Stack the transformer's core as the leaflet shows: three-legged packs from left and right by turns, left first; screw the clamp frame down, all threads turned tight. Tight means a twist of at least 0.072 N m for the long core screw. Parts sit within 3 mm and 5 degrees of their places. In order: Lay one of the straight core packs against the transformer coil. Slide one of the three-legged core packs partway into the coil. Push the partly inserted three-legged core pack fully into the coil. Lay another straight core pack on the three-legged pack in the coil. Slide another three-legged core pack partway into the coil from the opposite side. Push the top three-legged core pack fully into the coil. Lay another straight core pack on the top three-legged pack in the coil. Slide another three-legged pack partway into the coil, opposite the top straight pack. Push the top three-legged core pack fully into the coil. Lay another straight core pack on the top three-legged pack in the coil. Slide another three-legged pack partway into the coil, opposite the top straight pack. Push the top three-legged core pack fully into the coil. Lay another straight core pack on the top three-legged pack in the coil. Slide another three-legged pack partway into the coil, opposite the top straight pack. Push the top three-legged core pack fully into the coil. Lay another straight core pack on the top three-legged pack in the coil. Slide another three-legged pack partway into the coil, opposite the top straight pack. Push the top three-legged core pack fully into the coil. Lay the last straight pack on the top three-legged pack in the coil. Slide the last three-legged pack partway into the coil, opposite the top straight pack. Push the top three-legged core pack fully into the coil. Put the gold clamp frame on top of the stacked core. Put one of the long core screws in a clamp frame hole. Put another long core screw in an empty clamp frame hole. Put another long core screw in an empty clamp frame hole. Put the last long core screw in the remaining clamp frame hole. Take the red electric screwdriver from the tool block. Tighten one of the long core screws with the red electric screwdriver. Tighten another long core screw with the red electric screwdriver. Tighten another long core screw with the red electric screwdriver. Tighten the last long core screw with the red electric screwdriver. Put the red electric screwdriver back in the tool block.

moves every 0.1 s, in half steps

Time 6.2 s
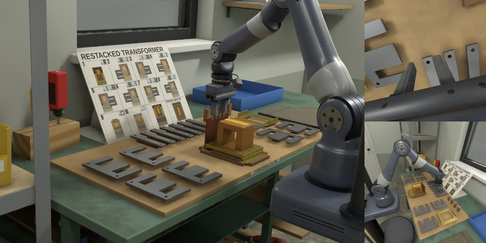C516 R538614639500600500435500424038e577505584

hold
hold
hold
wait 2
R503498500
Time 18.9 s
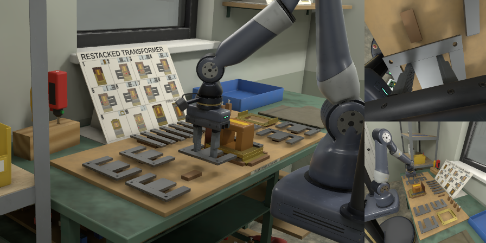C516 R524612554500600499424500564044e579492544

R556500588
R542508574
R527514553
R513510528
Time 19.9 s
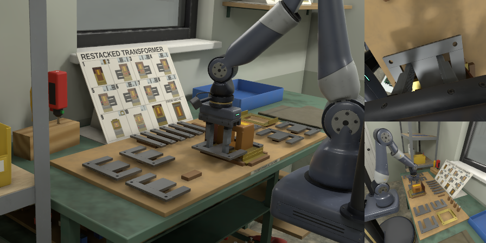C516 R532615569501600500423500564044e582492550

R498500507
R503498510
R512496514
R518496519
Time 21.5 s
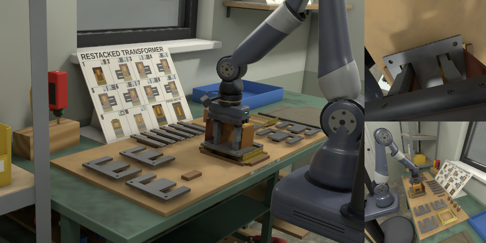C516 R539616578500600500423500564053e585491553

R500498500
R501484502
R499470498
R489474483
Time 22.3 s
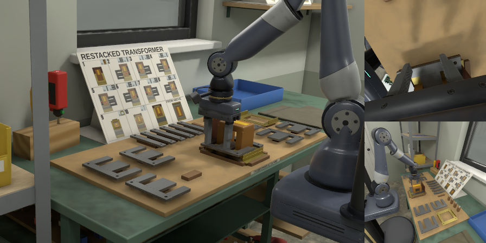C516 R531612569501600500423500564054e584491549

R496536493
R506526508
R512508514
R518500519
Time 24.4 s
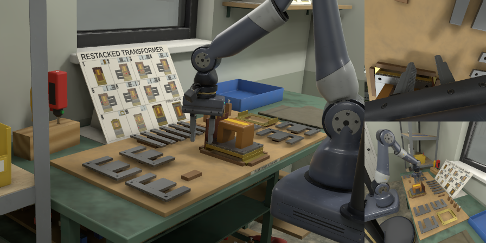C516 R519609572501600500402501518038e578493551

R474500519500464503500
R477500525501462502500
R476498528500462500500
R479500528500464500500
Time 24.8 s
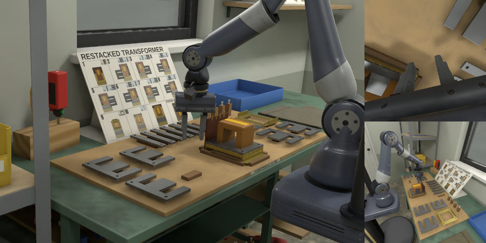C516 R514609577500600500401500489038e573495554

R480502530500464500500
R482502534500464500500
R483504538498464501500
R485506541500464503500
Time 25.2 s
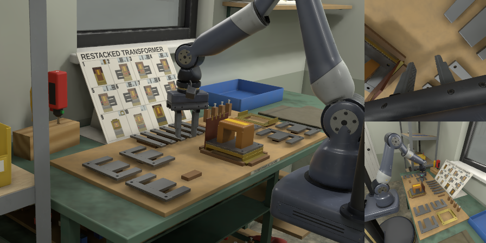C516 R509610584500600499408500462038e569498558

R489506549501464502500
R490508553500464500500
R492512559500464500500
R495512562501464502500
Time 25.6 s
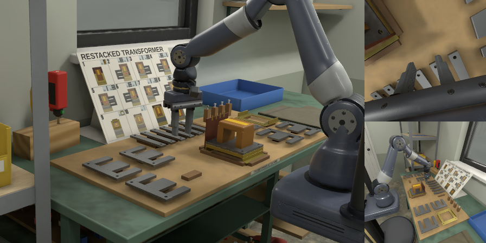C516 R507612596500600499422500438038e565502564

R498512559501468502500
R500510550500474500500
R502506530500486500500
hold
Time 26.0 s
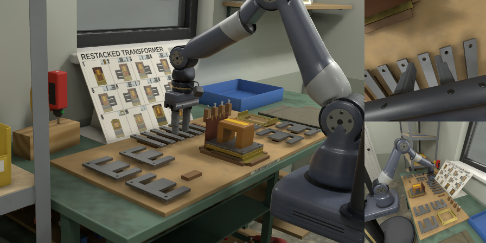C516 R506615606500600499435500424038e563505570

hold
hold
hold
hold
R503496497
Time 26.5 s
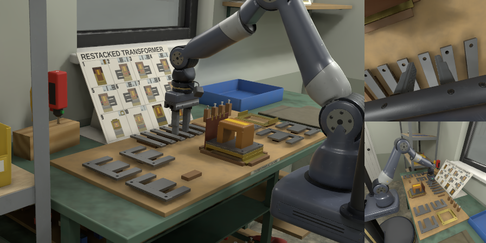C516 R506615606500600500435500424038e563505569

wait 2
R503500500
hold
R503500500
R504508499
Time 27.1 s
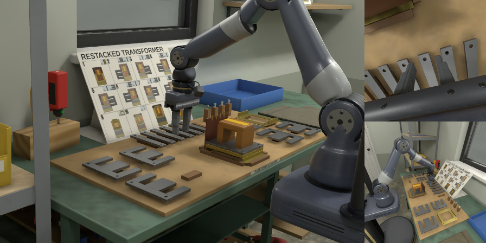C516 R506615606500600500435500424038e563505569

R506518498
R505522496500498500500
R503520497
R503514500
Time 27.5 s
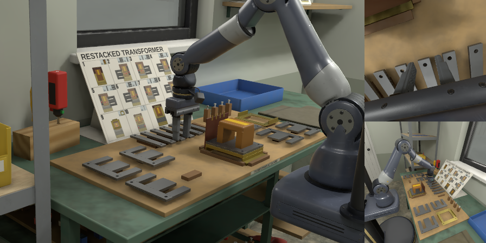C516 R507619605500600500435500424038e561506570

R503508500
hold
hold
R500498500501500502462
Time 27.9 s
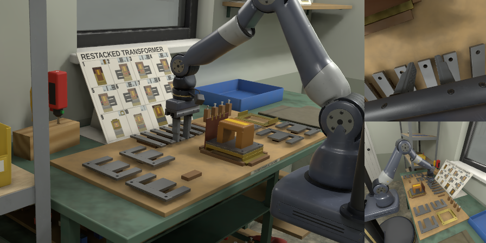C516 R507620606500600500435500424038e561507570

hold
hold
hold
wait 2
R503496500
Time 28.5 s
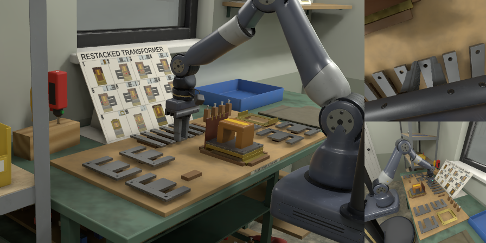C516 R507620606500600500435500424021e561507570

R503486500
R503476500
R503474500
R502476499
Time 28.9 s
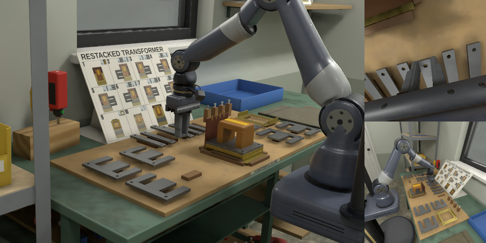C516 R507616606500600500435500424021e563505569

R500484500
hold
hold
hold
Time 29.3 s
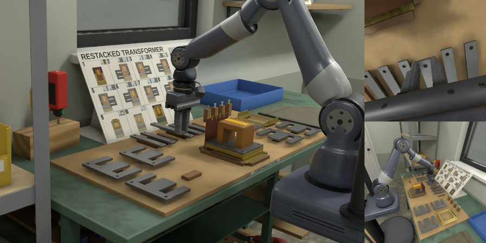C516 R507615606500600500435500424021e563505569

R510484471
R518472440500502500500
R521470417
R526478404
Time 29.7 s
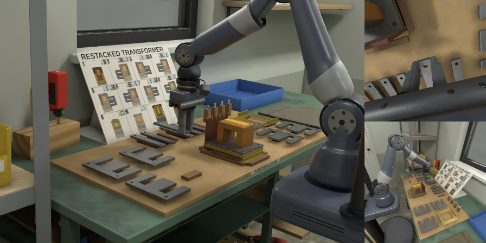C516 R510610592500600500435500424021e568500562

R542484401500498500500
R559490408
R572494421
R584496432
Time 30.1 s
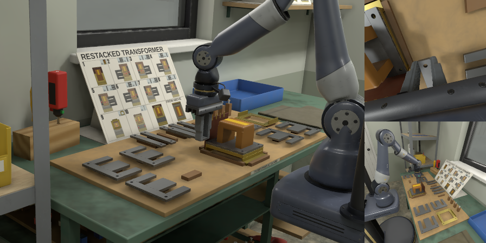C516 R523608572500600501436500424021e579493551

R592496438498498501500
R595496446
R599500466
R590504492
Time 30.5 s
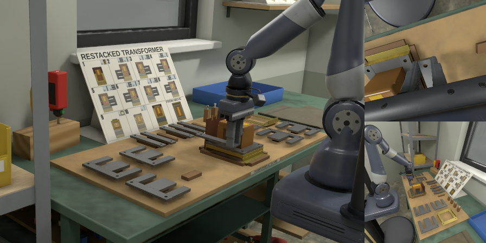C516 R544609562499600500436499423021e597488544

R562512521
R528516536502502499500
R508512528
R502504512
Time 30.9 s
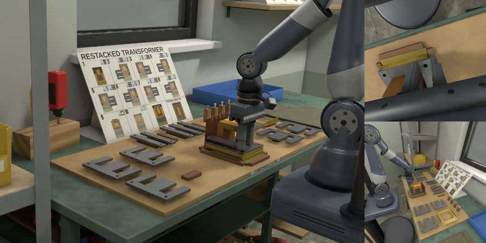C516 R550611568500600500436500424021e599488544

hold
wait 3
R498498501
R497500503
hold
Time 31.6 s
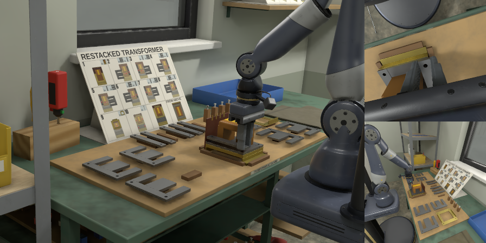C516 R550612568500600500436500423021e599488545

hold
hold
R501504504
R501510510
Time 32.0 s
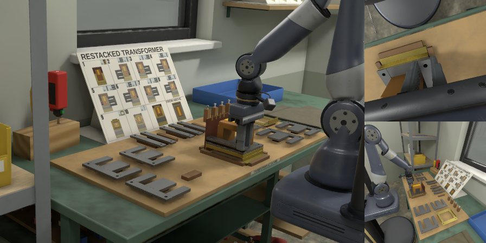C516 R550612568500600500436500423021e598488545

R501510510
R500506506
R500502503
R501502502
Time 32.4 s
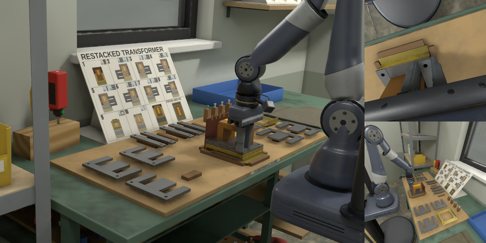C516 R550614569500600500436500423021e596488546

hold
R500500503500500500510
R501500502500500500509
hold
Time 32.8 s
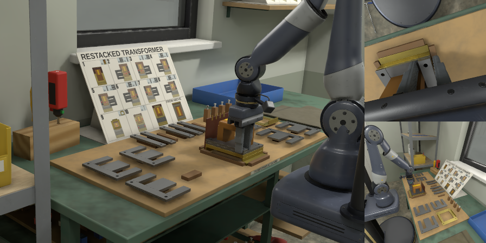C516 R550614570500600500436500423030e596488547

hold
hold
hold
R510480497500494500500
R520462493500486500500
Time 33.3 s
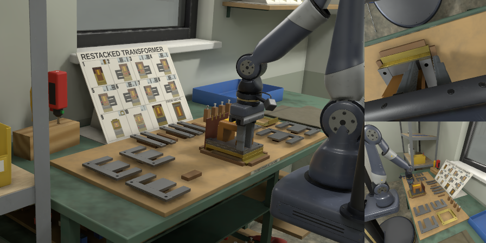C516 R551611569500600500438500421030e598488545

R536462499498476501500
R547474510497466500500
R552488527500464500500
R549498540502464499525
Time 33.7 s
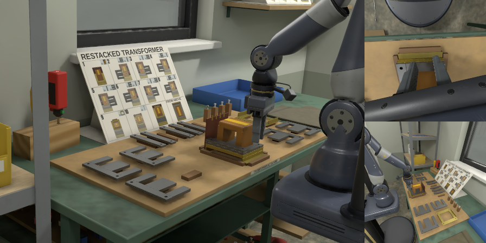C516 R561607573499600500459500409030e609487540

R544504549500464500500
R537506556500464500500
R531508558502464499500
R525508560502462499500
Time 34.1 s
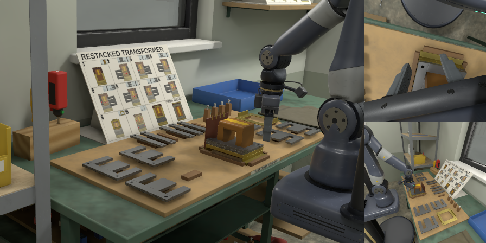C516 R569608584500600499486499401055e608487541

R522506560502462499500
R522506560502464499500
R522506560501464502500
R522508560501464502500
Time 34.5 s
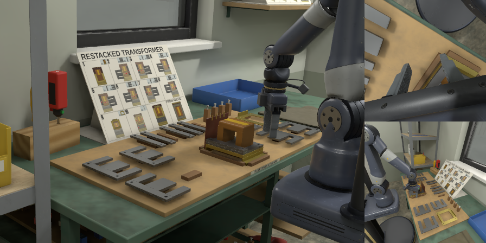C516 R574609597499600499514499401055e604488548

R523508559502464499500
R526508559502464499500
R528508555500464500500
R528508555500462500500
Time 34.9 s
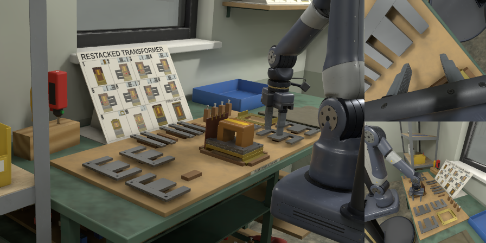C516 R580611610500600499541499409055e601489558

R527508556503464500500
R525508555503464500500
R527508553502464499500
R525508552500464500500
